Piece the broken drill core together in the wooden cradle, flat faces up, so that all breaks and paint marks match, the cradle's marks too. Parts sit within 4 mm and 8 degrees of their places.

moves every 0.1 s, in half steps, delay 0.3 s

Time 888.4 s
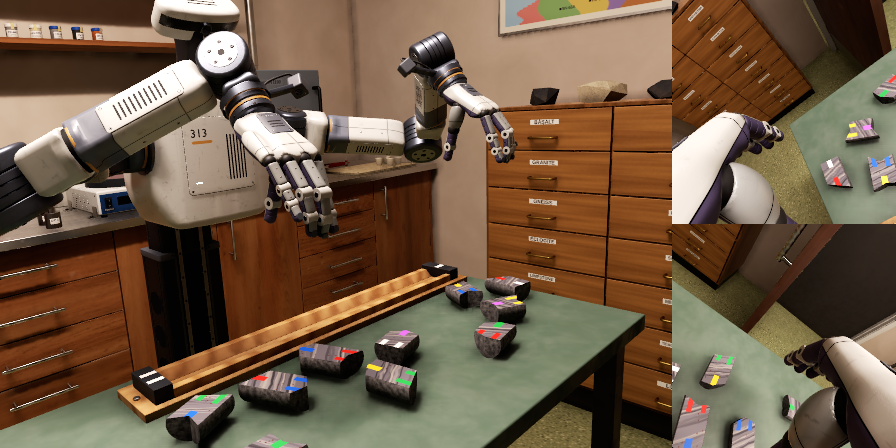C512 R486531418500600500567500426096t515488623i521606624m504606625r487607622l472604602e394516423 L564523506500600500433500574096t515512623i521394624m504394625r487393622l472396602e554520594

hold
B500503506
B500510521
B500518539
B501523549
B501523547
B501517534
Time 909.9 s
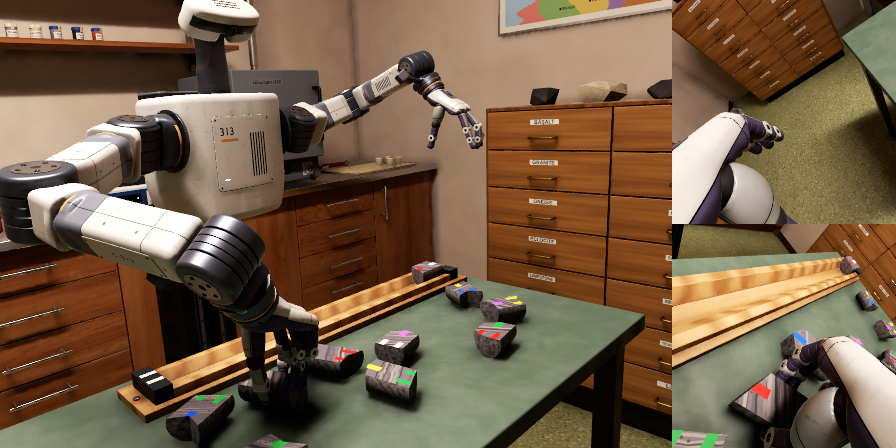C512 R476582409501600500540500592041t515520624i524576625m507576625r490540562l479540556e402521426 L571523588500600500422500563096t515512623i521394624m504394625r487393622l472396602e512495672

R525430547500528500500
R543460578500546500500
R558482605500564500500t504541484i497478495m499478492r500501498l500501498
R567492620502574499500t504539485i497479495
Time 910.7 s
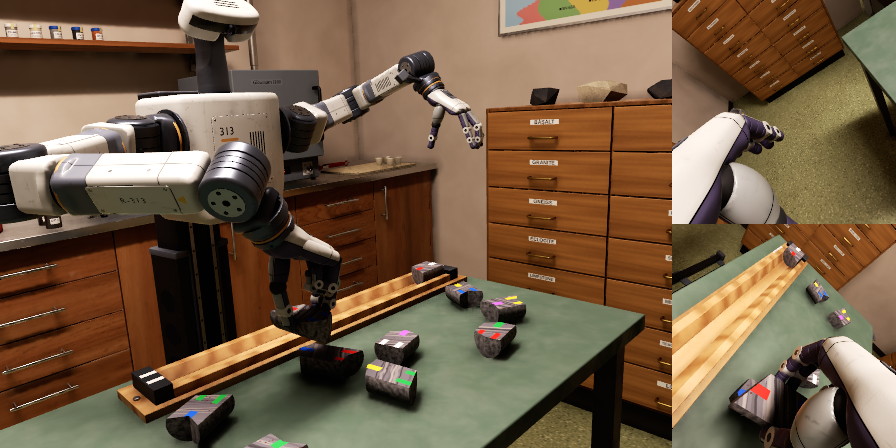C512 R489565431499600499577501564041t515520624i524575625m507576625r490542557l478541551e392514426 L571523588500600500422500563096t515512623i521394624m504394625r487393622l472396602e512495672

R558500605502562499500t503535488m499481493
R556498604500562497500i498482496
R559498607500566497500t503534489m499481494
R565500615500572500500i498481496
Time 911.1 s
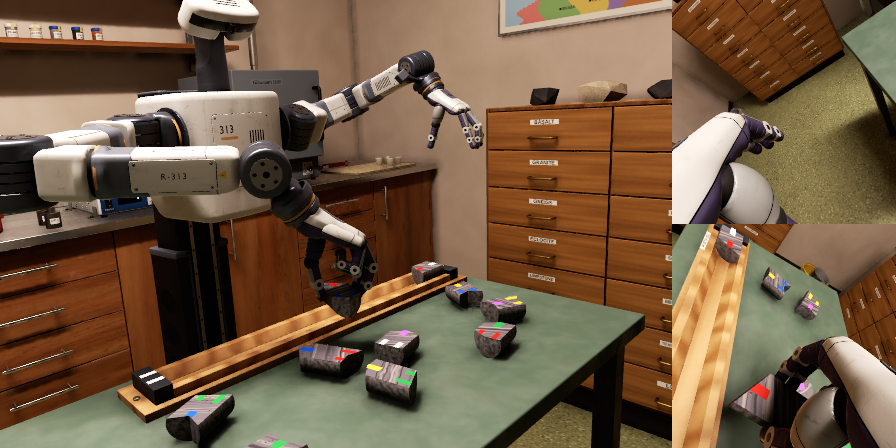C512 R500566452498600499597502525041t516520624i524576625m507576625r490542556l478541551e400511425 L571523588500600500422500563096t515512623i521394624m504394625r487393622l472396602e511494673

R573502624502578499500t503535488
R576504631500582497500
R574508628499580498500e698522594
R564510616500572500500e673522607
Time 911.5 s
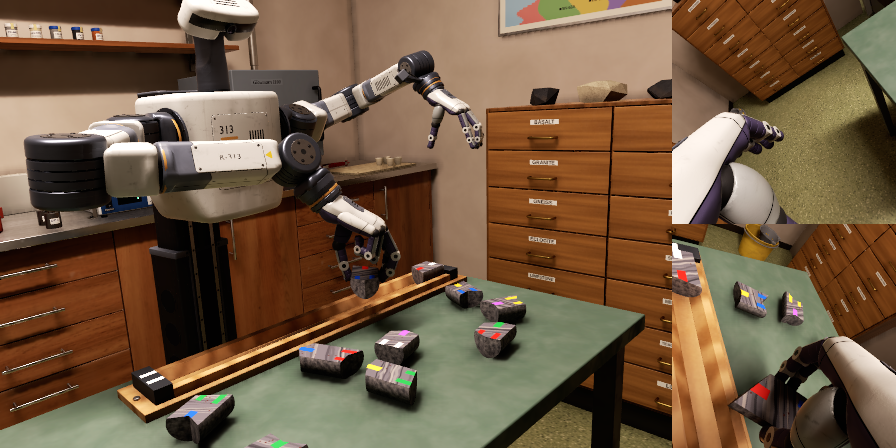C512 R512566473499600500598501482041t516519624i524576625m506575625r490542556l478541551e425514428 L571523588500600500422500563096t515512623i521394624m504394625r487393622l472396602e511494673

R552508595500560500500t503536487m499480493e633520603
R532504562500540500500e582512572
R517504533500520500500 Le497500503
R505502509500508500500
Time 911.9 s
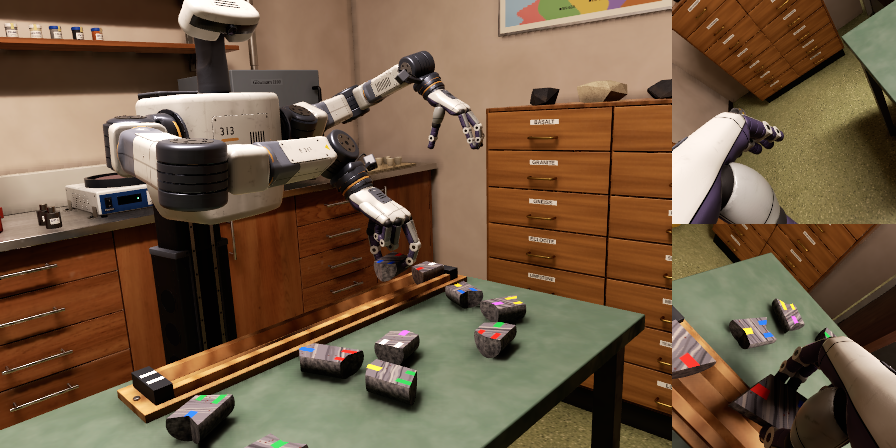C512 R525568496500600501577501437041t516520624i524576626m506576626r490542556l478541551e458518447 L571523588500600500422500563096t515512623i521394624m504394625r487393622l472396602e512494672

hold
R499500498
hold
hold
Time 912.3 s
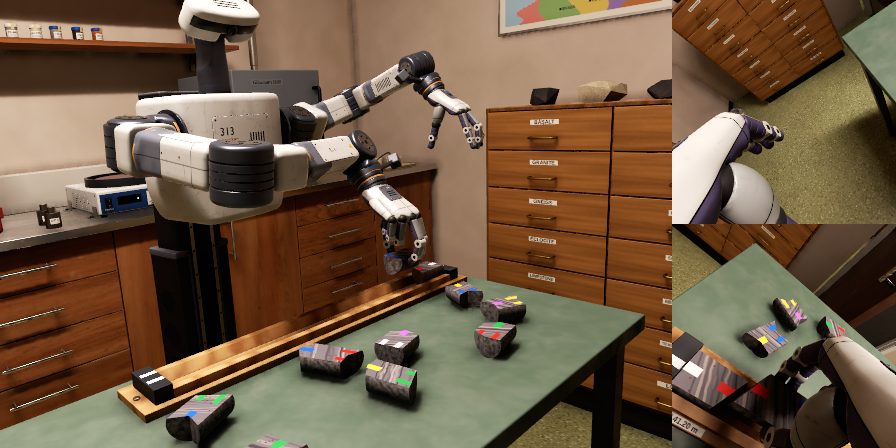C512 R528568503500600500568500427041t516520624i524576626m506576626r490542556l478541551e464519452 L571523588500600500422500563096t515512623i521394624m504394625r487393622l472396602e512494672

R501508502
R503522500
R501536502
R501540502
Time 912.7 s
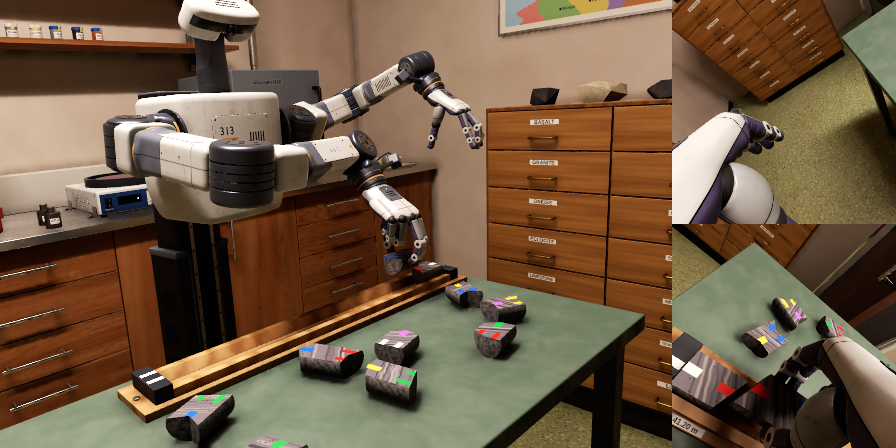C512 R528568503500600501568500427041t516520624i524576626m506576626r490542556l478541551e464519452 L571523588500600500422500563096t515512623i521394624m504394625r487393622l472396602e512494673

R503538503
R503530503
R505518503
R505510506
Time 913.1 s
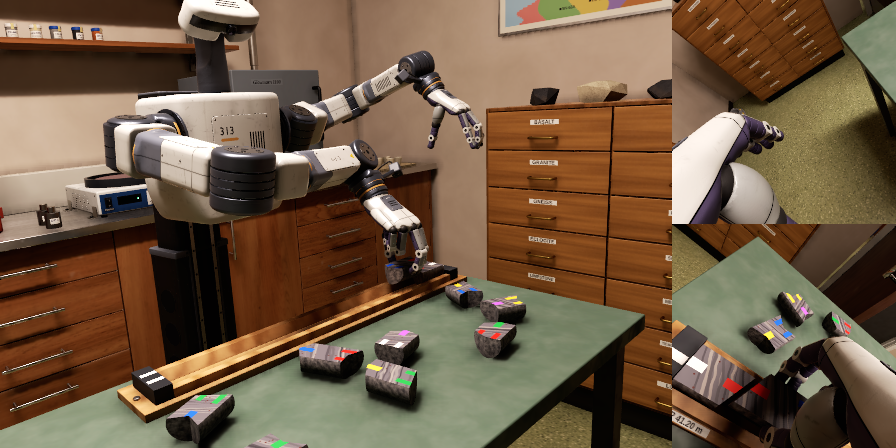C512 R529575503500600501568501427041t516520624i524576626m506576626r490542556l478541551e464523453 L571523588500600500422500563096t515512623i521394624m504394625r487393622l472396602e512494673

R504504505
hold
hold
R500500500t501525494i499487498m500486496
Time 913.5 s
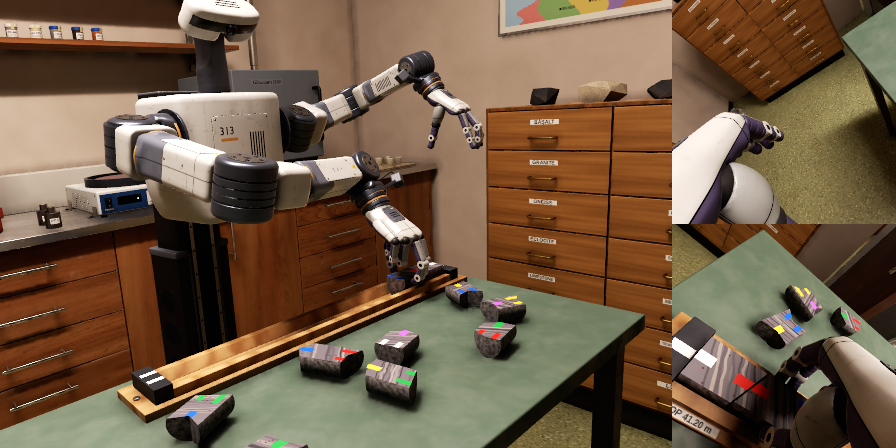C512 R530579504500600501568501427041t516520624i524576626m506576626r490542556l478541551e464525454 L571523588500600500422500563096t515512623i521394624m504394625r487393622l472396602e512494673

Rt500506499i500497499m500497499
Rt500498500i500501500m500501500
Rt500497500i500504500m500504500
Rt500492500i500507500m500506500r500500501l500500501
Rt500488500i500512500m500512500r500500503l500500503
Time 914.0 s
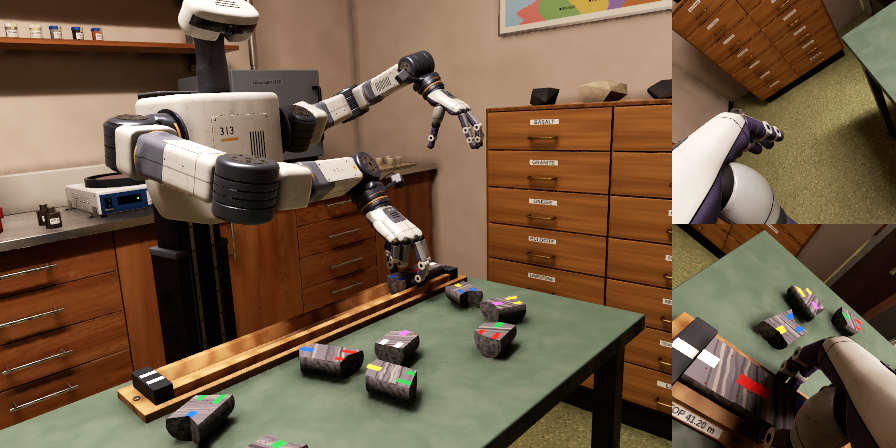C512 R530579504500600501568500427043t515518624i524576625m506576626r490542556l478541551e464525454 L571523588500600500422500563096t515512623i521394624m504394625r487393622l472396602e512494673

Rt500491500i500506500m500506500r500499503l500499503
Rt500497500i500501500r500498507l501498505
R500496500t500501500l501499503
R500488500497500500500r500500504
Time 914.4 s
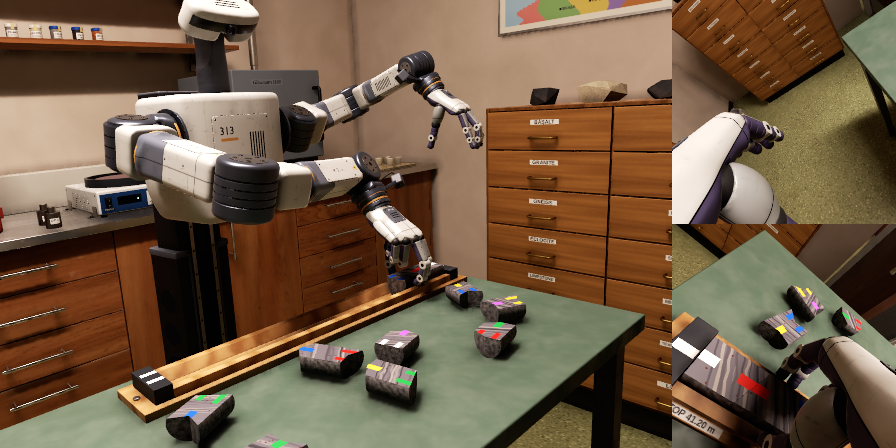C512 R530579504500600501568500427062t515509625i524586626m506586626r490542558l478541553e464525454 L571523588500600500422500563096t515512623i521394624m504394625r487393622l472396602e512494673

R500472500m500499500r500500502l500500502
R502446499499498498500r500500502
R508430494500490500500e498458488
R522438482500472500500l501500501e487456477
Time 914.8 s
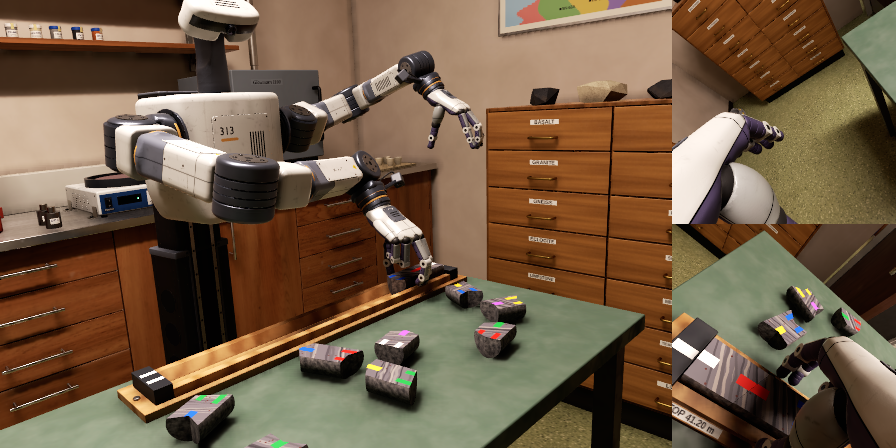C512 R530578504500600500568500427063t515508624i524585626m506586626r490541564l478540557e465524454 L571523588500600500422500563096t515512623i521394624m504394625r487393622l472396602e512494673

R537464470500450500500l501500501e471464464
R554486456500428500500e454480453
R564500445500414500500l500499501e448492452
R568510442500408500500e458500465
